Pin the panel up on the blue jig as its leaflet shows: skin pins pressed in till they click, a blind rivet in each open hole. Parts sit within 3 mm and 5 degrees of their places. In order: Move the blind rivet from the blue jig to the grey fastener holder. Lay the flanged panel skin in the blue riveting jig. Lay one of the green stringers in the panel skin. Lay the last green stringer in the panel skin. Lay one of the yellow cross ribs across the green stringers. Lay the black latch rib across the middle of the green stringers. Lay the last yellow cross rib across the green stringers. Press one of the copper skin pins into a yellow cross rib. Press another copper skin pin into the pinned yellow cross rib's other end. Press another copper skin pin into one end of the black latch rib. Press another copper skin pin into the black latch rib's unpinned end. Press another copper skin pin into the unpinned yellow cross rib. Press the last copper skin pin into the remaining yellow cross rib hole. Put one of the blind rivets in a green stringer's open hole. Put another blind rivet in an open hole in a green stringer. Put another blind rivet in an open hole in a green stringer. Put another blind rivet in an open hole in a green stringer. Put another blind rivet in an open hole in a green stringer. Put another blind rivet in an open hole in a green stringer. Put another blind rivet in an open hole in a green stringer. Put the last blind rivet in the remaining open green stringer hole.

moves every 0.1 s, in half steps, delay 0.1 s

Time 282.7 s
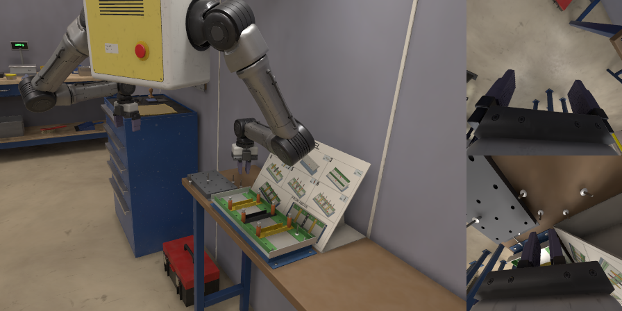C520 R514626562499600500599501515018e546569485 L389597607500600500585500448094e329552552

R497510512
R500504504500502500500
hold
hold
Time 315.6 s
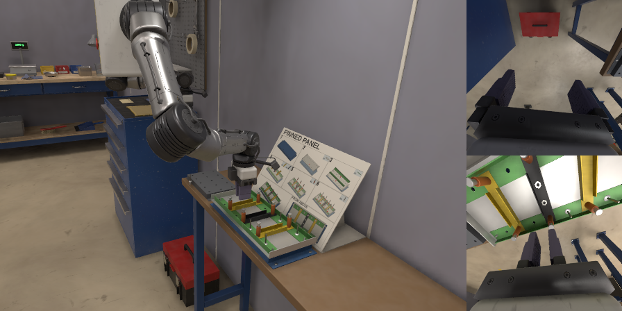C520 R510617496503600501532500405018e470547428 L445597667500600500531500405094e363552665

R440500594502500496500
R440500594501500494500
R440500594503500494500
R440500594503500494500e480554566
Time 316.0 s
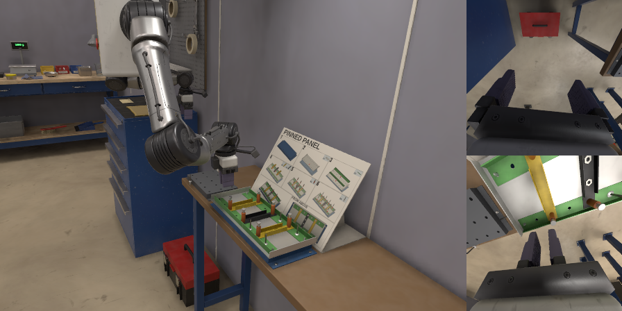C520 R497617517507600502532499405018e466560440 L445597667500600500531500405094e363552665

R440500594501500494500e480552572
R440500594501500494500
R438502592504500496500
R438504592504500496500
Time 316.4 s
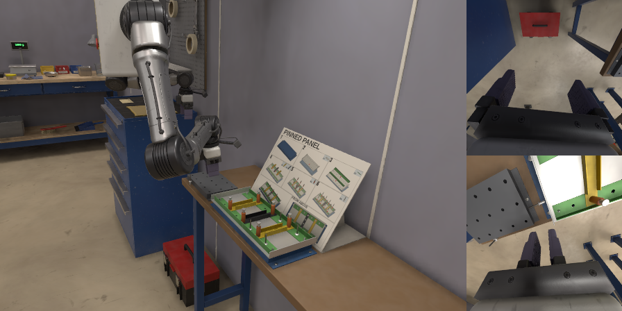C520 R484617537512599504532500405018e461572456 L445597667500600500531500405094e363552665

R440508592501500494500
R442518591501500494500e471530583
R443526587502500496500e473524579
R449534579502500496500e470518573
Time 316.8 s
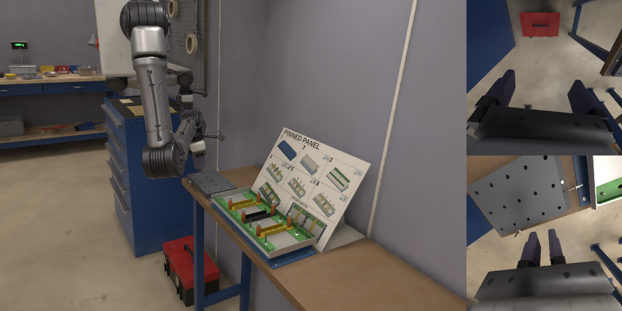C520 R470619557516599505532500405018e453580474 L445597667500600500531500405094e363552665

R454538568e471512563
R466532547502500498500
R482522528
R493512511
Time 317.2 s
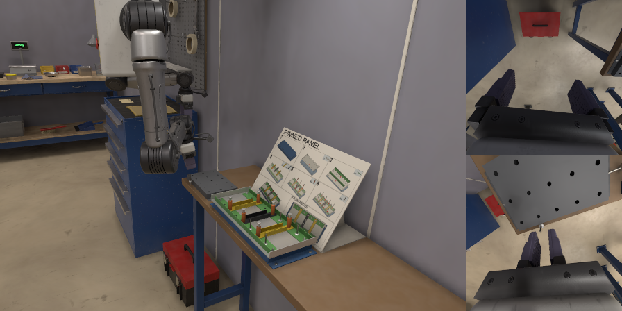C520 R460626572519598506531500405018e448583488 L445597667500600500531500405094e363552665

hold
hold
hold
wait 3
R506508501
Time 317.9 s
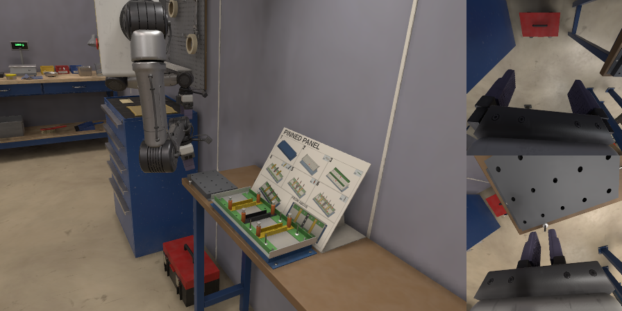C520 R460628574519598506531500405018e447583489 L445597667500600500531500405094e363552665

R512518503
R514530505
R512540503
R506538501
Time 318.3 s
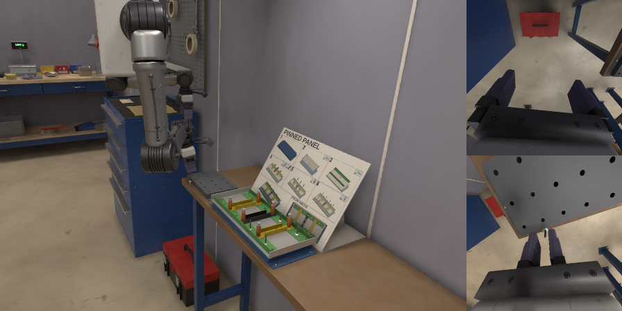C520 R462632574519598506531500405018e448583490 L445597667500600500531500405094e363552665

R502526500
R500512500
hold
hold
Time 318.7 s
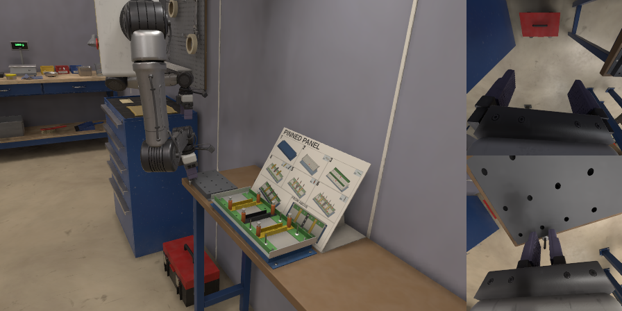C520 R462638574519598506531500405018e448583490 L445597667500600500531500405094e363552665

R500500500500498500482
hold
hold
hold
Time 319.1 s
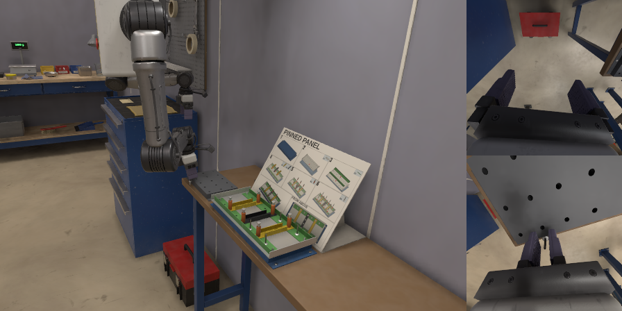C520 R462638574519598506532500405015e448583490 L445597667500600500531500405094e363552665

hold
hold
hold
hold
R500488500
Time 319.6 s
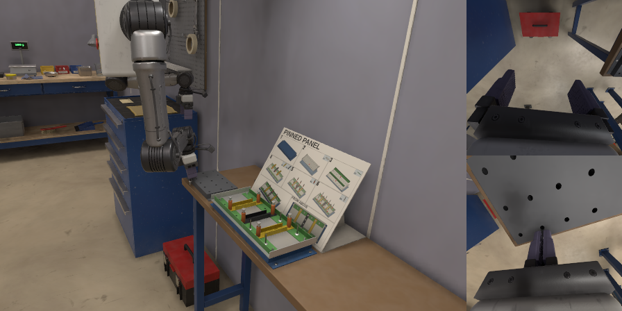C520 R462638574519598506532500405003e448583490 L445597667500600500531500405094e363552665

R502472498
R511452489e513498487
R522440476e522496476
R541444458e529494459
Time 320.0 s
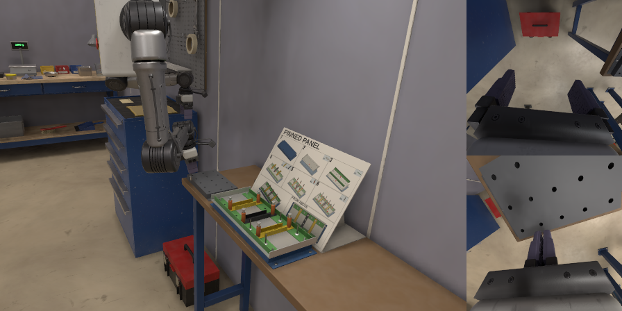C520 R464630573519598507532500405003e449583489 L445597667500600500531500405094e363552665

R555456441e534488447
R566474430e537484435
R574486425e538478430
R574496423e536474431
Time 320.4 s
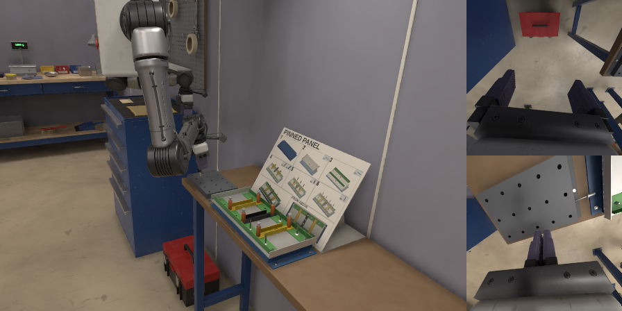C520 R476622560519598507532500405003e456580477 L445597667500600500531500405094e363552665

R574498423e534470431
R574500421e534468431
R574500423e533464435
R576500425e531462441
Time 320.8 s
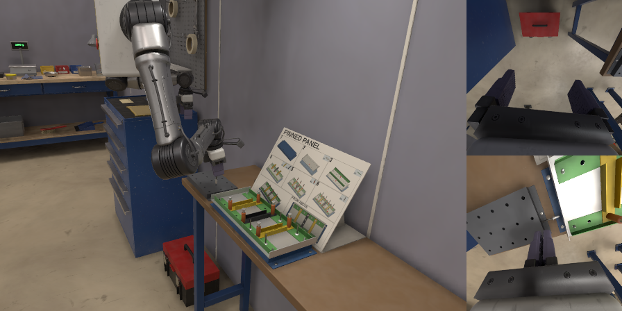C520 R493621543519598507532500405003e464574462 L445597667500600500531500405094e363552665

R578500427e531462445
R580502431e532462453
R583500437
R590500444
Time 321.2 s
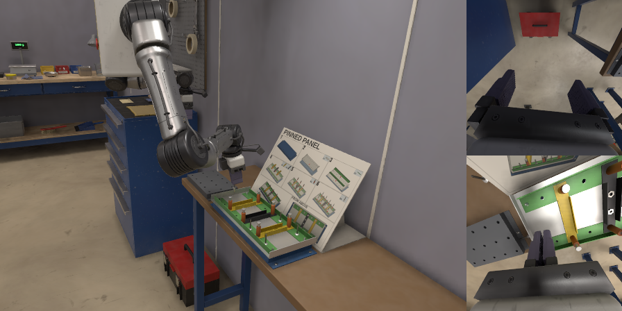C520 R510621527519598506532500405003e471566450 L445597667500600500531500405094e363552665

R590504452
R587512460
R575520467
R550522478
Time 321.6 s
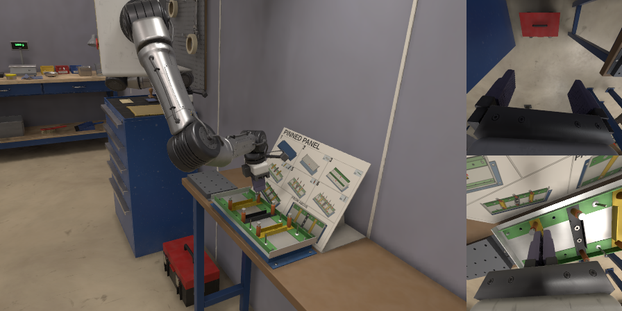C520 R529623517518598507532500405003e478560446 L445597667500600500531500405094e363552665

R529516487
R512508495
R504502500
hold
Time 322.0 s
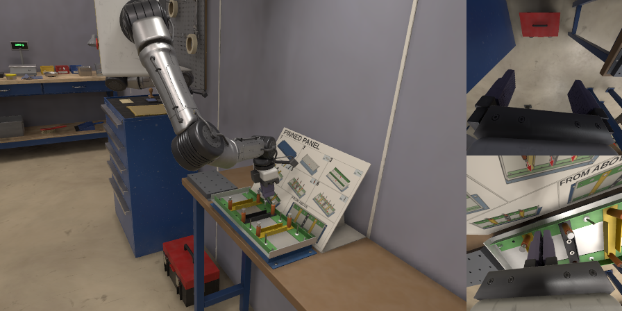C520 R535626514519598507532500405003e480559447 L445597667500600500531500405094e363552665

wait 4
R500504500
R500510500
R500514500
R498516500
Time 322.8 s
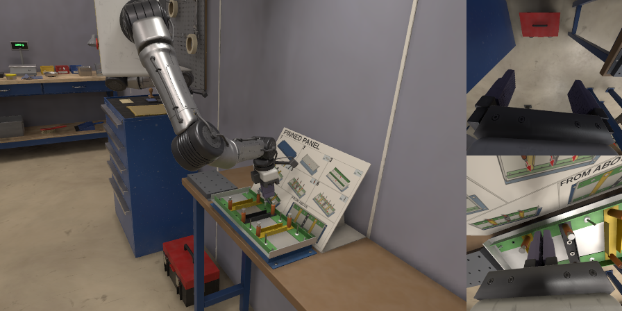C520 R535627515519598507532500405003e480560448 L445597667500600500531500405094e363552665

R498514500
R500514500
R500512500
R500508500
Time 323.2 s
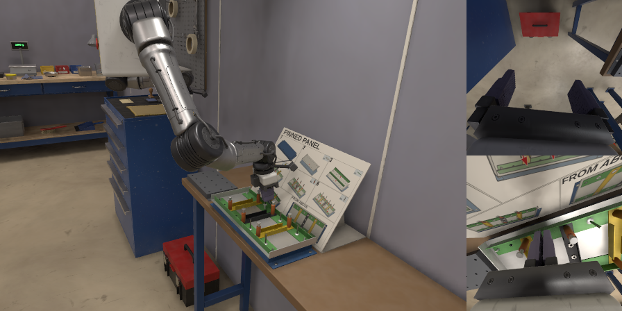C520 R535631514519598506532500405003e480561449 L445597667500600500531500405094e363552665

hold
hold
R500500500
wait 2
R500506500
R500512500
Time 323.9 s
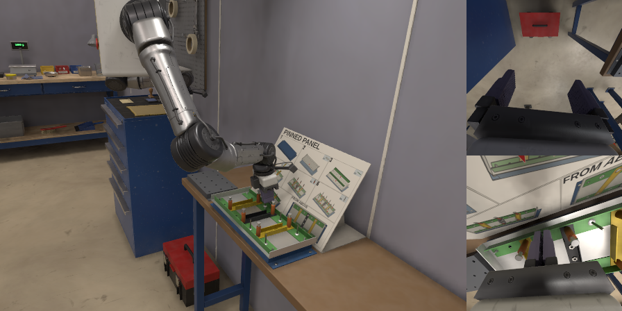C520 R535632515519598506532500405003e479561449 L445597667500600500531500405094e363552665

R500512500
R500508500
hold
R498502500500500500511
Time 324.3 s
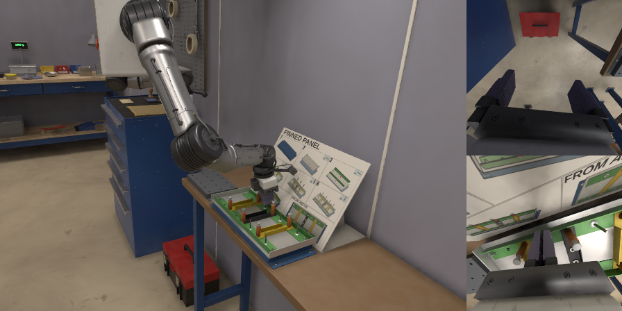C520 R535634514519598506532500405003e479562450 L445597667500600500531500405094e363552665

hold
hold
hold
hold
hold
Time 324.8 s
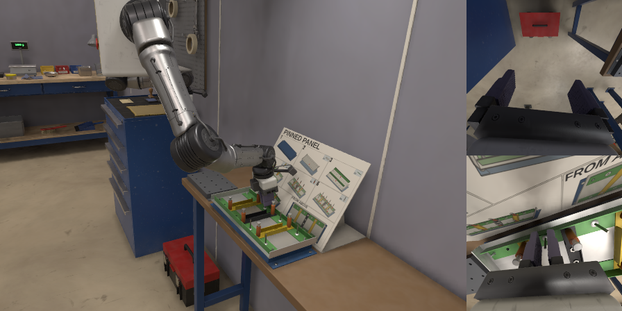C520 R535634514519598506532500405014e479562450 L445597667500600500531500405094e363552665

hold
hold
R502488500
R500474502
R499452506498498500500
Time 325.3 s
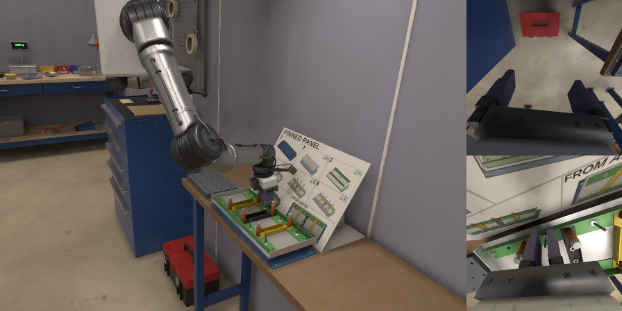C520 R535632515519598506532500405014e479562450 L445597667500600500531500405094e363552665

R497436514496496500504
R495432533494490501500
R489440553492484503500
R480456574488478503500e536506545
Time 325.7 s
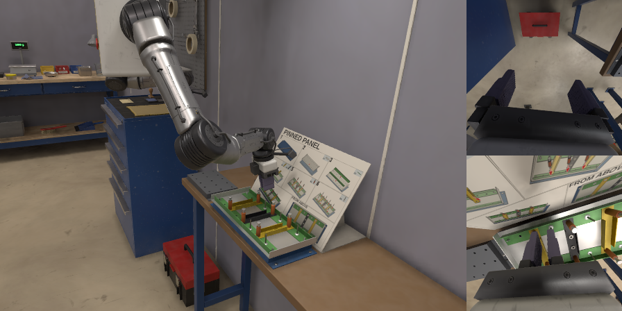C520 R534619520518598504537497407014e482559449 L445597667500600500531500405094e363552665

R477472586486476501500
R478486594486474501500
R478496596484472501500
R480498596484470499500
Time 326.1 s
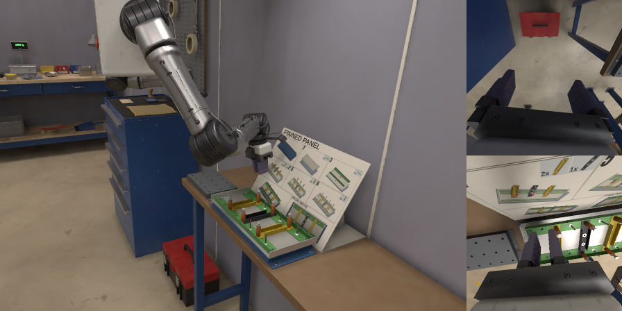C520 R529614539517599497554488417018e489562462 L445597667500600500531500405094e363552665

R484500596484470497500
R494500591486472497500
R503504586488474499500
R513520577488476497500
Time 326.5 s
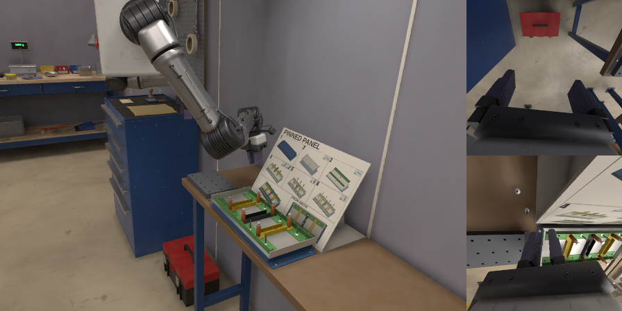C520 R527614559520597490571479433018e495565483 L445597667500600500531500405094e363552665

R520540567490480497500
R519554553492482497500
R516558541494484497500
R510546527496490498500
